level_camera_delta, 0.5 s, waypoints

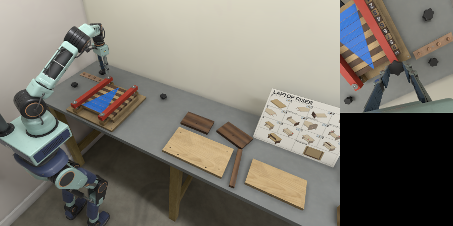R -436 828 1316, 0 100 0, -74 0 68, 42. Base. Camera 991, 1 68 73, 100 -2 0

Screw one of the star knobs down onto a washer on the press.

R514518507501496499491
